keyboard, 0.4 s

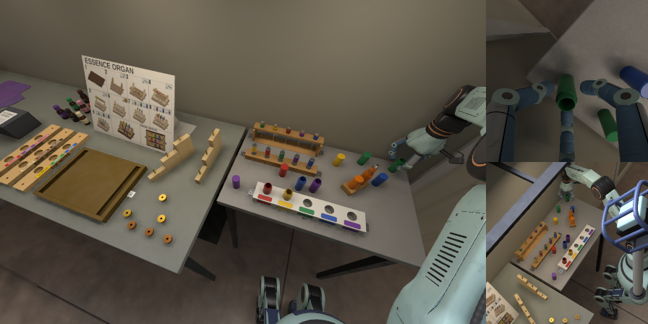R 576 537 394, -1 100 0, -100 -1 6, 40, tips 0 -28 147, 24 14 146, -24 14 147. Base. Camera 592, 0 81 59, 100 0 0

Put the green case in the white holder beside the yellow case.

> x17 thumb 0 9 0 index -7 -4 1 middle 8 -5 0
